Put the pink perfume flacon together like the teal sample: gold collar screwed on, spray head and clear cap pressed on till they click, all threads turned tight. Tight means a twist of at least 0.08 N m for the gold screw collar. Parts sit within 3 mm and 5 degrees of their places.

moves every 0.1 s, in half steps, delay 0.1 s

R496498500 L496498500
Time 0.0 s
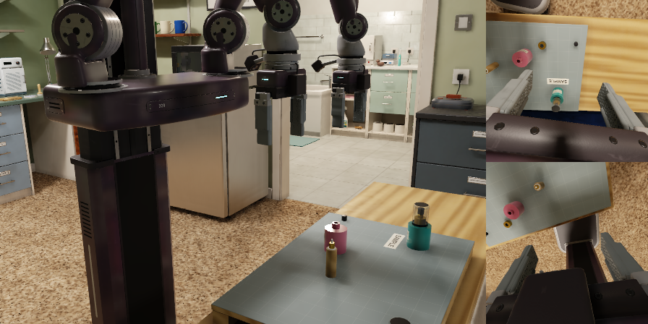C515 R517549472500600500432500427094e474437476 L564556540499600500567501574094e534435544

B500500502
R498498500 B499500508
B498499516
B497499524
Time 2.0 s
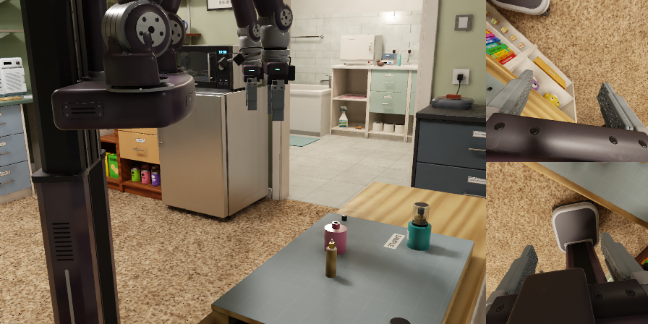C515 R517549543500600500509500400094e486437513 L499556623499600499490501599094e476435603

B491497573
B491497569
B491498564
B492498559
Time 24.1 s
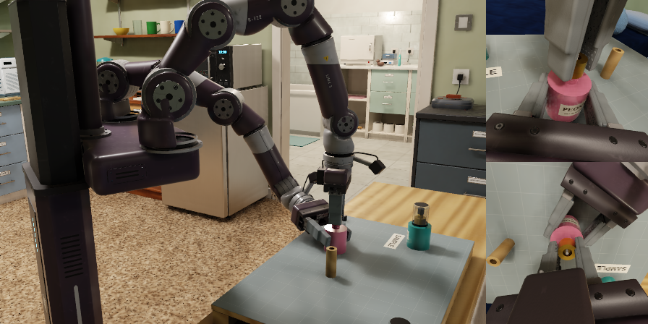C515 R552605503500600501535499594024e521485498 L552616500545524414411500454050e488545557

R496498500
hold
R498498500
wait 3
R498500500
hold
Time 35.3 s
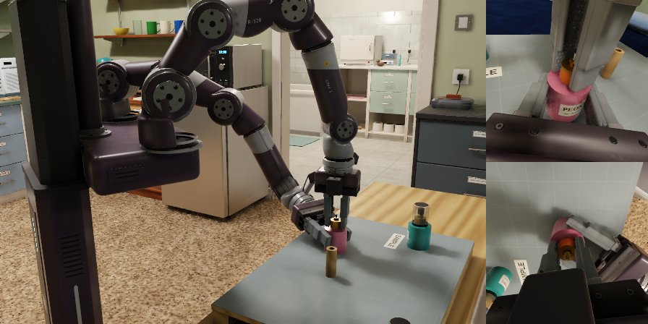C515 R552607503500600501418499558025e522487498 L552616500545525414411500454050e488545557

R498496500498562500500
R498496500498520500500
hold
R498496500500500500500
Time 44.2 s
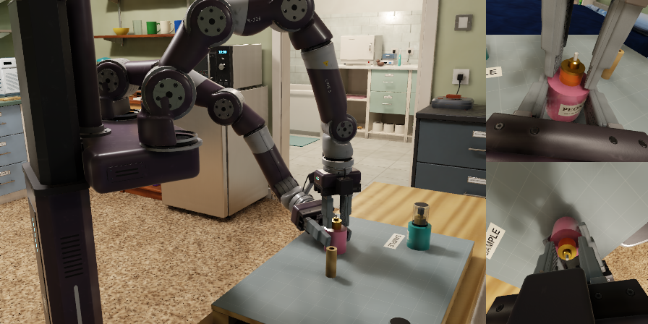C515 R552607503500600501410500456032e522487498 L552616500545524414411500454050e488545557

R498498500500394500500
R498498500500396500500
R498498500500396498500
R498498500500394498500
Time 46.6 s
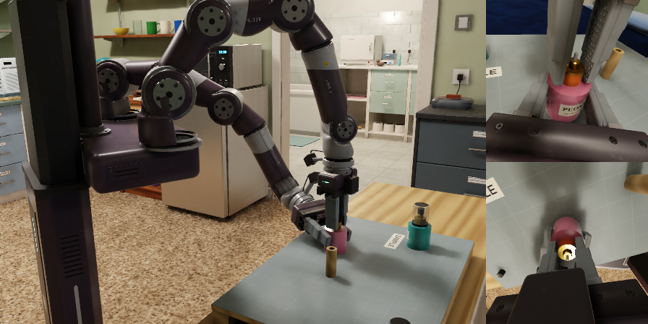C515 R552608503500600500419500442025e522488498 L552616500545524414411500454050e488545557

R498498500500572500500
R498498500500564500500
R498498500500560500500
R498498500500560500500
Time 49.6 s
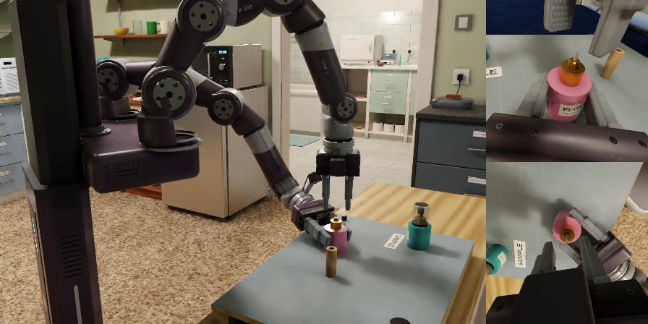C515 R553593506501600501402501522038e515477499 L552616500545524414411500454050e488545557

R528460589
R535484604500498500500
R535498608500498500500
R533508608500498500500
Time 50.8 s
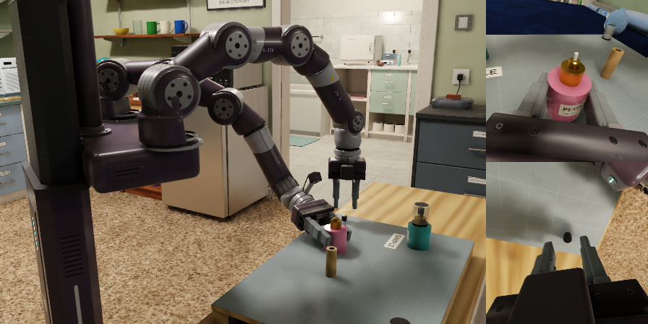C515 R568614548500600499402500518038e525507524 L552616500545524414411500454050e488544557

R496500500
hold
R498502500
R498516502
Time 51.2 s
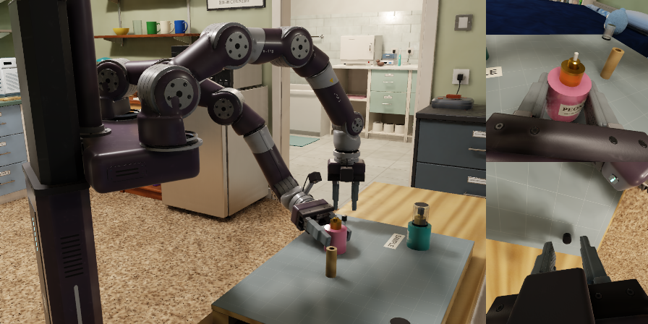C515 R567614548500600500402500518038e525507524 L552616500545524414411500454050e488545557

R498532502
R498532500
R498524500
R498512500
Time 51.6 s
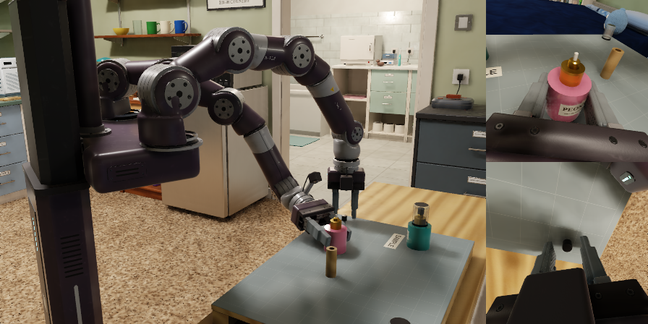C515 R567621548500600500402500518038e526512525 L552616500545524414411500454050e488545557

hold
hold
R498498500500498500462
hold
hold
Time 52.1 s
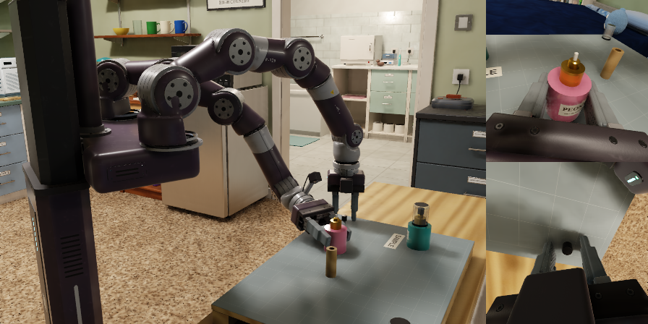C515 R567622548500600500402500517014e526513525 L552616500545524414411500454050e488545557

hold
hold
hold
R498478500
R498454500
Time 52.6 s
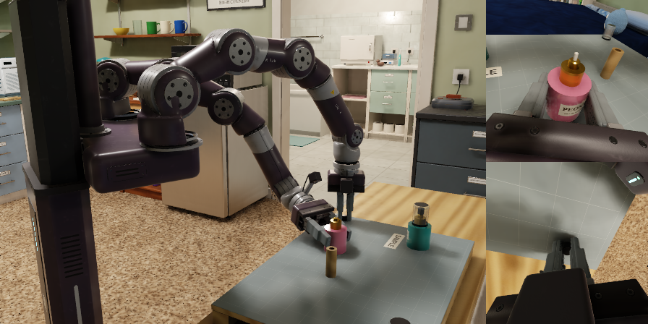C515 R568620548500600500402500517013e526511525 L552616500545524414411500454050e488545557

R498426502500496500500
R496406498500490500500
R491406478498486502500
R484422455498484502500
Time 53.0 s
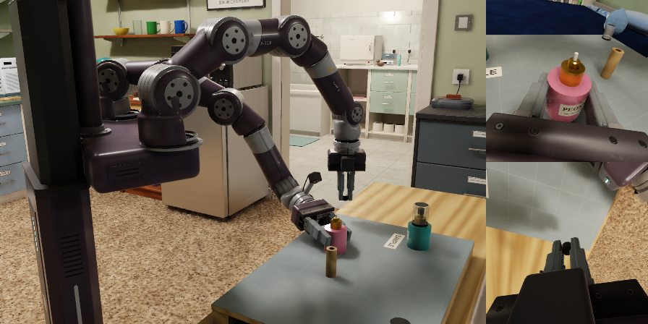C515 R567602546501600500401501511013e522496522 L552616500545524414411500454050e488545557

R472454427500482502500
R465484404498482502500
R463496396498482500500
R463498394498482500500
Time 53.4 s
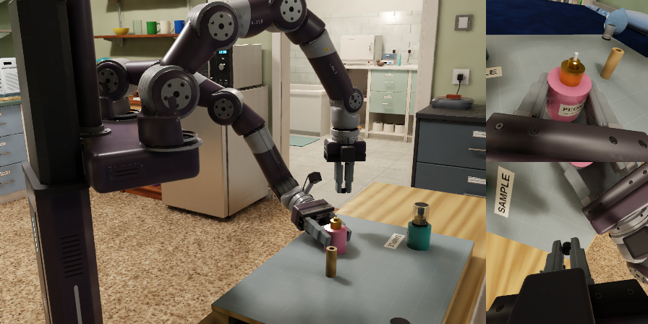C515 R560596527501600501400501497013e519485511 L552616500545524414411500454050e488545557

R463500396498482502500
R465502404498482502500
R472504423498486500500
R479506447498492500500
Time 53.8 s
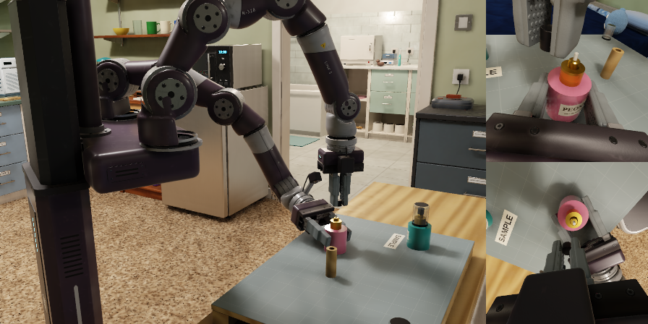C515 R554597507500600501401500485013e517481499 L552616500545524414411500454050e488545557

R489504473
hold
hold
hold
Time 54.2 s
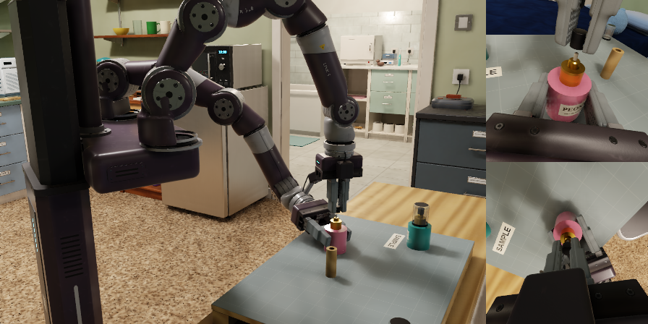C515 R553598503500600500401500483013e517481497 L552616500545524414411500454050e488545557

hold
R496504500
R494508500
R496510500
R498510502
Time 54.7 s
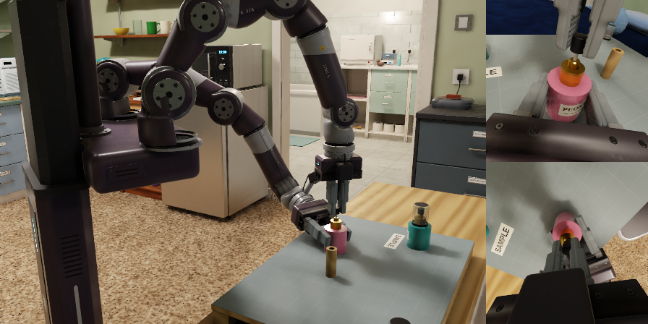C515 R552599503500600500401500483013e518482497 L552616500545524414411500454050e488545557

R498512500
R498514500
R498512500
hold
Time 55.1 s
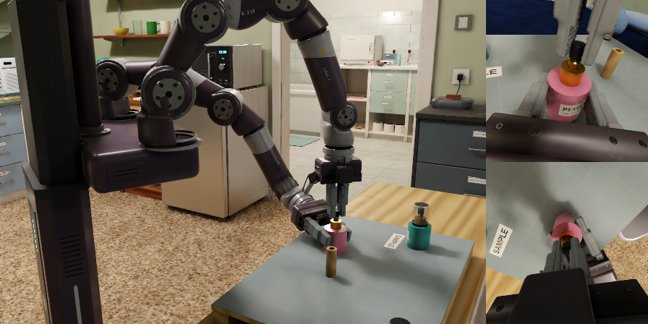C515 R552601503500600500401500483013e519483498 L552616500545524414411500454050e488545557

R498500500
R498494500
hold
hold
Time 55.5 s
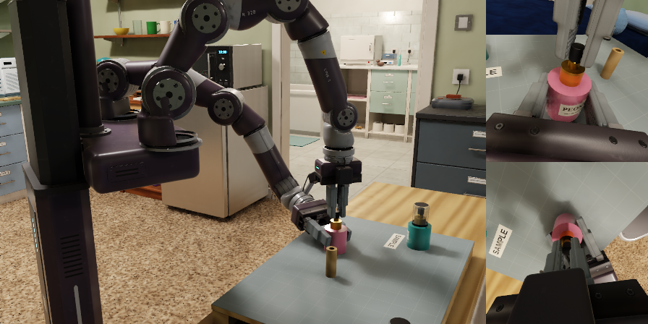C515 R552601503500600500401500483013e519483498 L552616500545524414411500454050e488545557

hold
hold
hold
R498496500500500500513
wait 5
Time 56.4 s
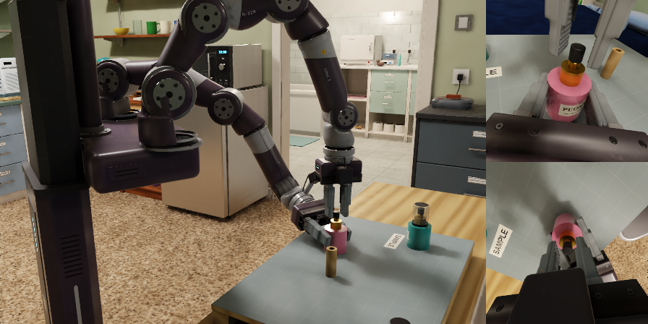C515 R552601503500600500401500483026e519483498 L552616500545524414411500454050e488545557

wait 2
R498478500500500500533
R498456494
R500444468
R503444438
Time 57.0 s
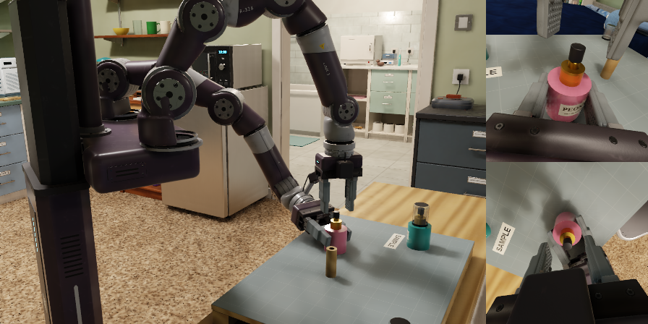C515 R552595502500600500401500483059e515477495 L552616500545524414411500454050e488545557

R504462412500498500500
R507486396
R507498390
R507500388
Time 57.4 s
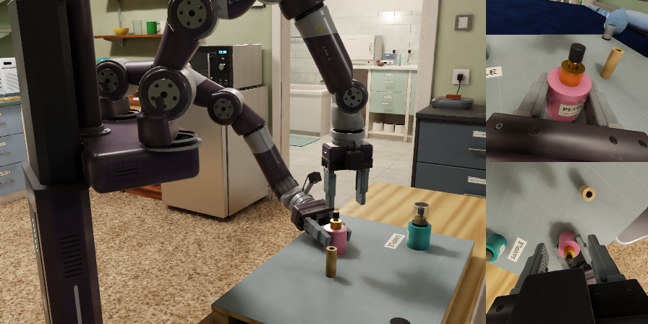C515 R554588481500600501402500482059e513475482 L552616500545524414411500454050e488545557

R506500386498498500500
R506498386
R504498386
R506500386496498500500
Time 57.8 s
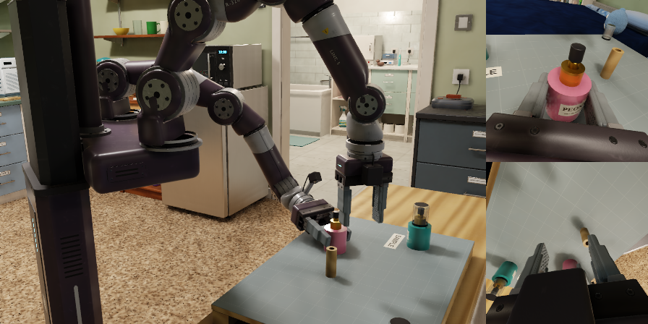C515 R556588456500600502402500481059e514478468 L552616500545524414411500454050e488545557

R506500386
R507500388
R507506388
R507516390498498500500
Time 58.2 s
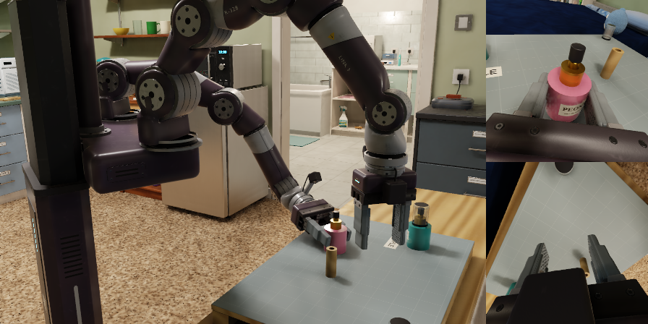C515 R558589431500600501402500480059e514484455 L552616500545524414411500454050e488545557

R503544406
R503568430
R500566456
R499550474
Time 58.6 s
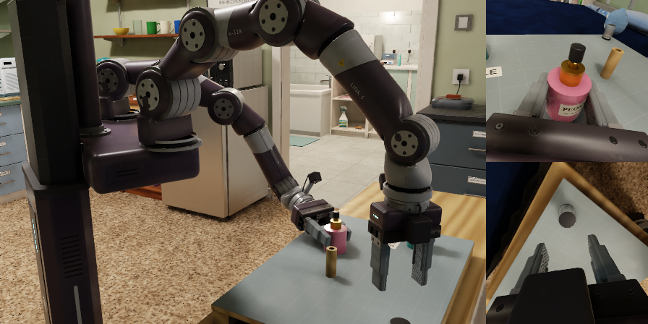C515 R559599413499600501402499480059e517498444 L552616500545524414411500454050e488545557

R499526488498498498500
R498508496
R498500500498500498500
hold
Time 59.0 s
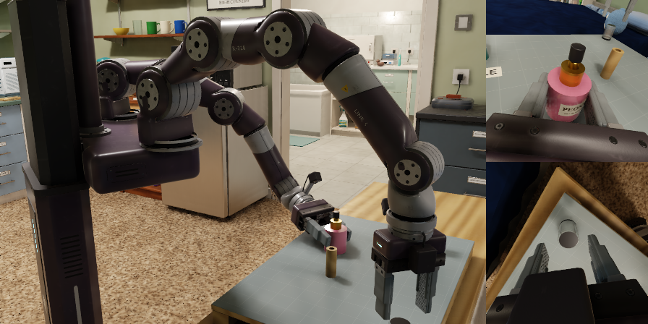C515 R559605410500600500402500479059e518501443 L552616500545524414411500454050e488545557

hold
R496512502
R494526502
R494532502
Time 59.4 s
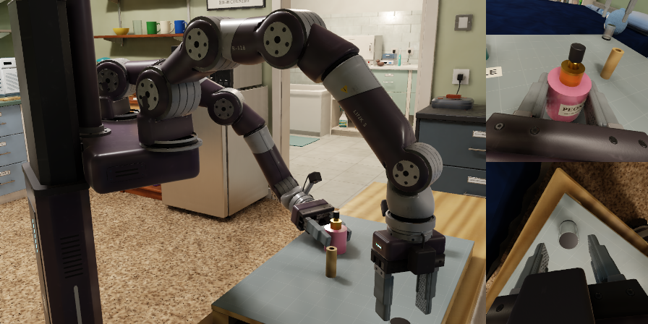C515 R559607411500600500402500479059e518503443 L552616500545524414411500454050e488545557

R496534502
R498526500
R498518500
hold
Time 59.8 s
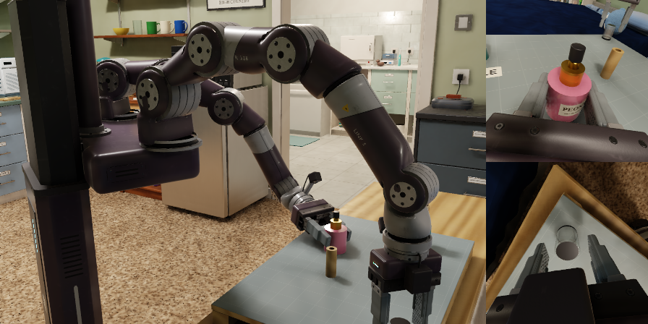C515 R559614411500600500402500479059e519508442 L552616500545524414411500454050e488545557

hold
hold
R498498502500500500460
R498498502500500500460
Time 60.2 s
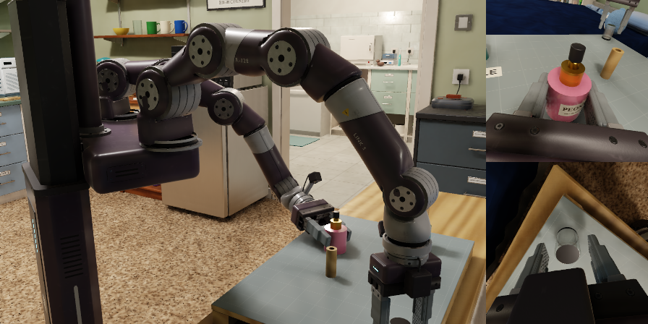C515 R559614411500600500402500479059e519509442 L552616500545524414411500454050e488545557

R498498500500500500460
R496498500500500500466
hold
hold
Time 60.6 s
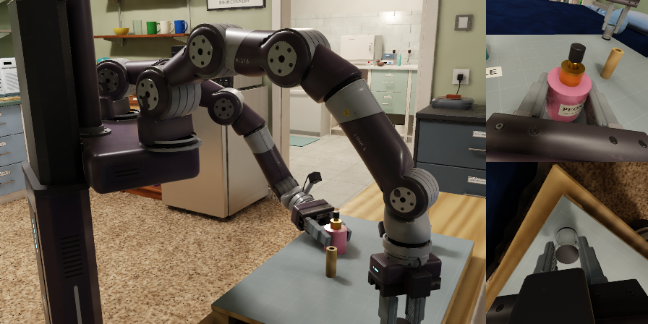C515 R558615411500600500402500479033e519509442 L552616500545524414411500454050e488545557

hold
R498476500
R498454500
R498428502
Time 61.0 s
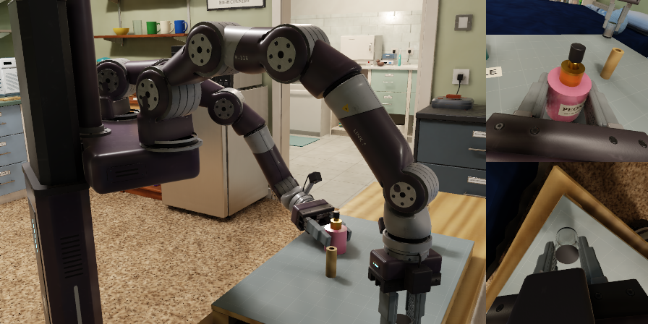C515 R559610411500600500402500479033e518505442 L552616500545524414411500454050e488545557

R498408504
R497400516
R496410532
R493444566502502500500
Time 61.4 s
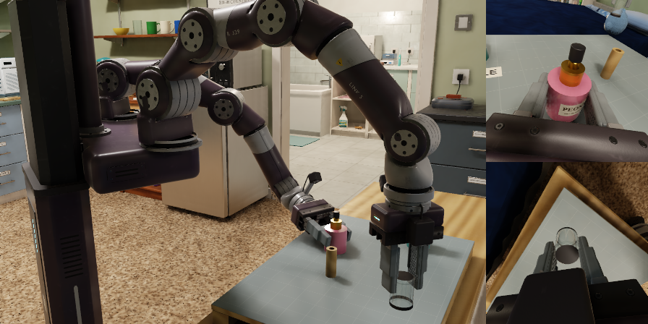C515 R558590414500600499402500479033e514489447 L552616500545524414411500454050e488545557

R491478597
R489494609
R489498611
R489498611502502502500
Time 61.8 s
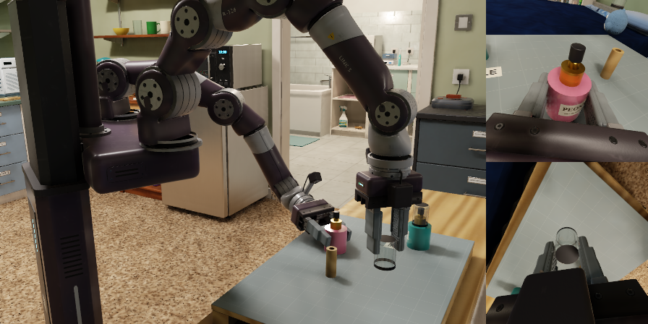C515 R557588436501600499402500480033e513480460 L552616500545524414411500454050e488545557

R489498611
R489498611
R489498611
R489498609
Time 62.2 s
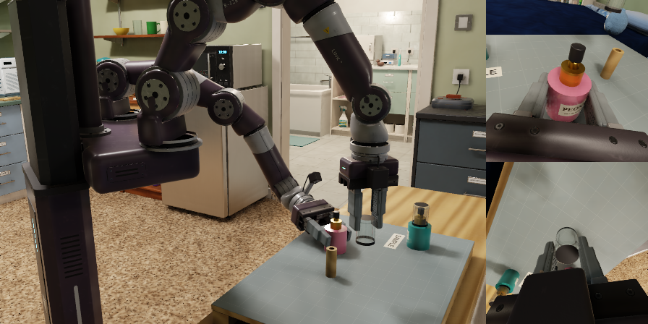C515 R555588461500600499402500481033e513476473 L552616500545524414411500454050e488545557

R489498609502502500500
R489498611
R491498611
R489500609
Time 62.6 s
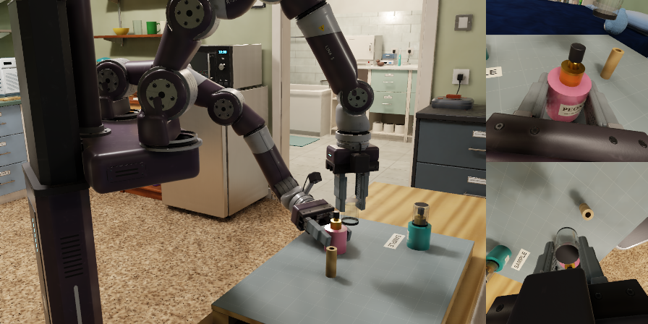C515 R553588485500600499402500482033e513474486 L552616500545524414411500454050e488545557

R491502603
R492504580
R495508556502502500500
R497514528
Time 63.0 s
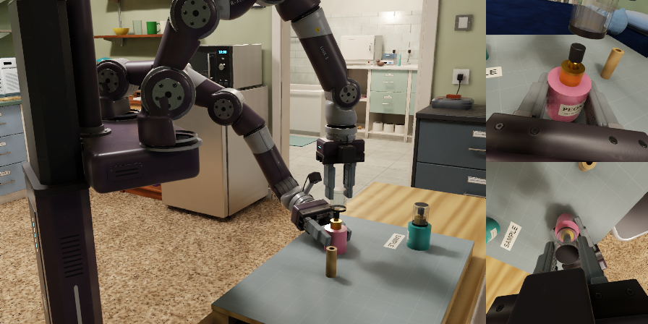C515 R552589502500600499402500483033e513475496 L552616500545524414411500454050e488545557

R498520510
R498522502
R496518500
R496510500
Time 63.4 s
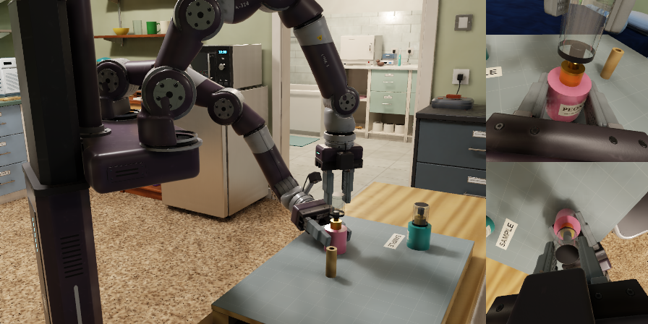C515 R552594503500600500401500483033e515478497 L552616500545524414411500454050e488545557

hold
hold
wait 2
R498502502
R498506502
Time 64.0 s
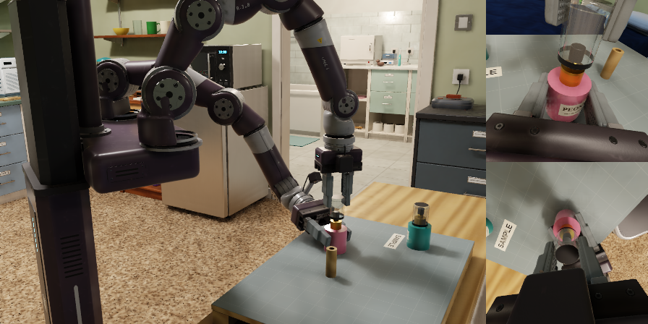C515 R552595503500600500401500483033e515479497 L552616500545524414411500454050e488545557

R498508502
R498506500
R498504500
hold
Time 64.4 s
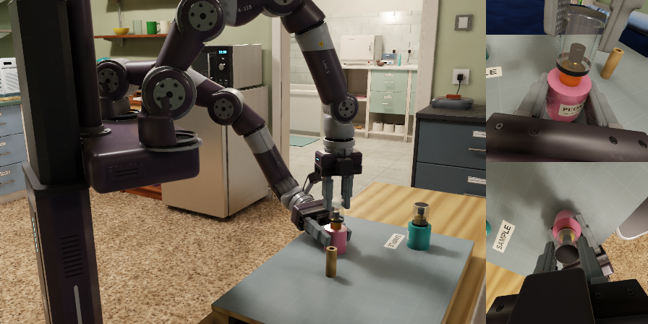C515 R552597503500600500401500483033e516480498 L552616500545524414411500454050e488545557

hold
hold
R498506500
R498514500
R498518502
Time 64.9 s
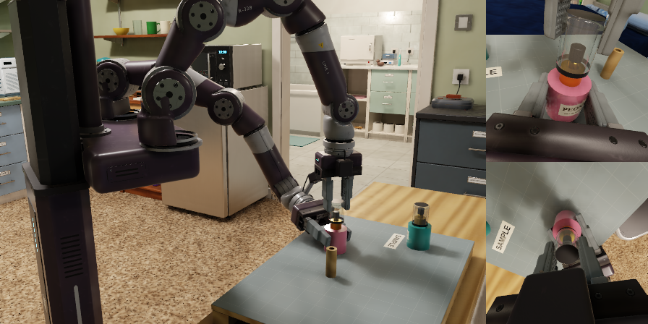C515 R552598503500600500401500483033e517481498 L552616500545524414411500454050e488545557

R498516502
R498512500
R498510500
hold
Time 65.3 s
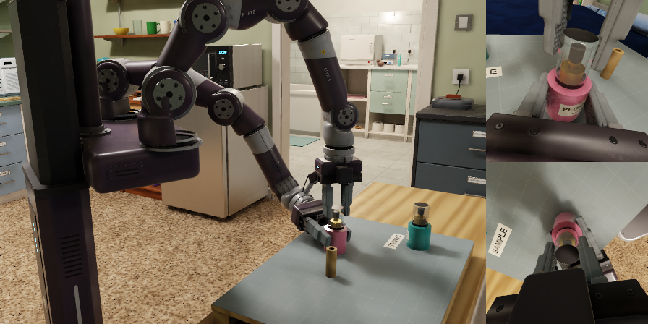C515 R552601504500600500401500483033e519483498 L552616500545524414411500454050e488545557

hold
R498500500
R498492500
hold
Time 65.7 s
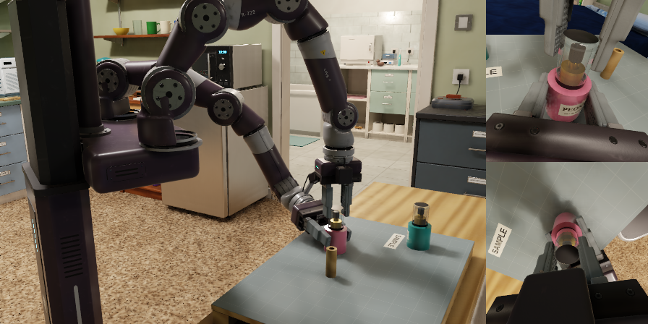C515 R552601503500600500401500483033e518483498 L552616500545524414411500454050e488545557

hold
R496492502
hold
hold
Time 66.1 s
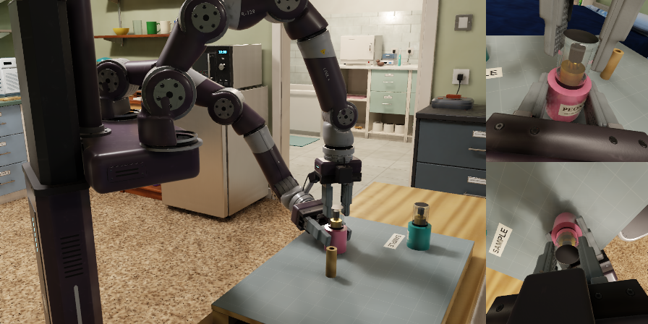C515 R552601504500600500401500483033e518483498 L552616500545524414411500454050e488544557

hold
R498498500 L498498500500500500500
hold
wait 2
R498496500500500500517 L498496500500500500522
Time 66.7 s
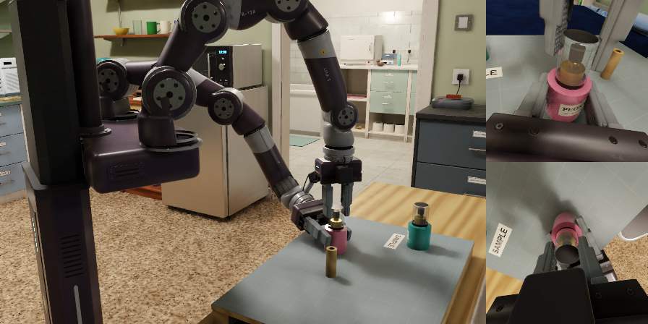C515 R552601503500600500401500483033e518483498 L552616500545524414411500454050e488544557

hold
hold
hold
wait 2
R496484502 L491496512
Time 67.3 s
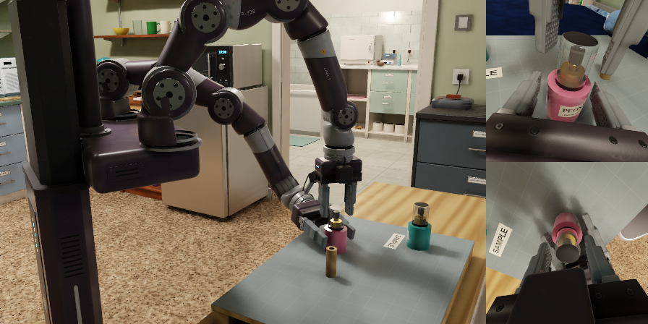C515 R552601503500600500401500483050e518483498 L552616500545524414411499454072e488544557

R498468502 L483494527
R498450500 L478484541
R498434500 L471478554
R498426500 L467466556
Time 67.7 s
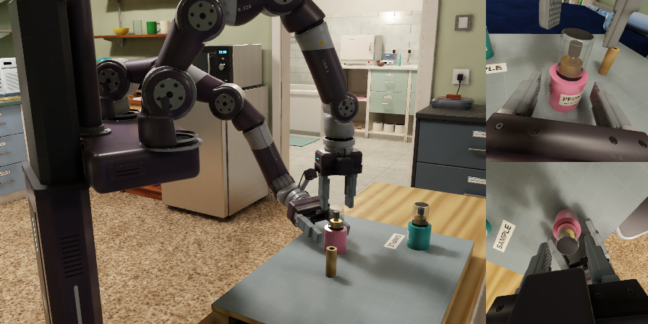C515 R552592503500600500401500483050e513475497 L549614507545524414411500454072e489538562

R496428500 L469460554
R498440500 L476462541
R498456500 L485468529
R498476500 L493480514
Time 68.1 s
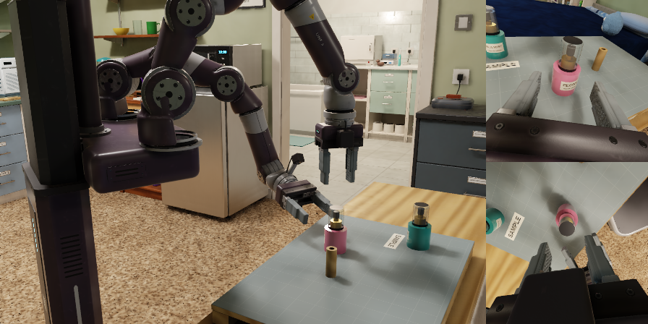C515 R552578503500600500401500483050e506468496 L543606517545524414412500453072e489528569

R498492502
hold
L498498500
hold
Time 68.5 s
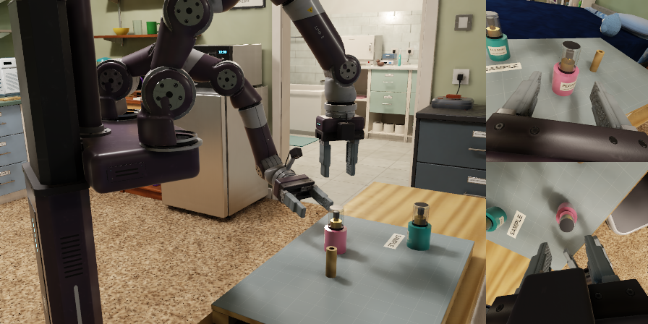C515 R552577504500600500401500483050e506468496 L543605518545524414411499454072e489527569

hold
hold
hold
hold
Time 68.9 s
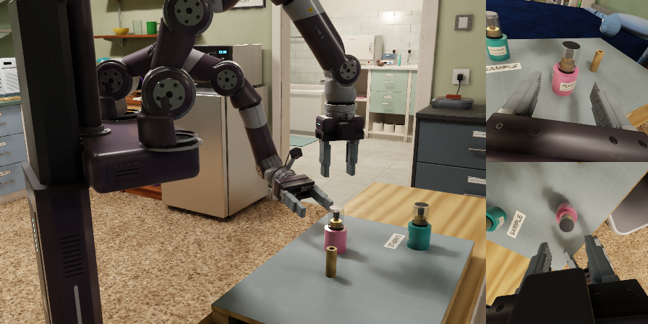C515 R552577504500600500401500483050e506468496 L543605518545524414411499454072e489527569

hold
hold
hold
hold
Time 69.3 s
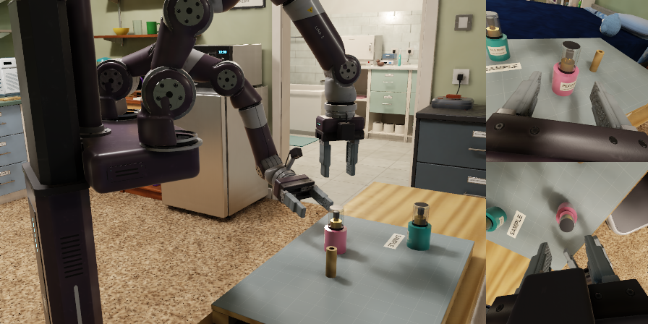C515 R552577504500600500401500483050e506468496 L543605518545524414411499454072e489527569

done
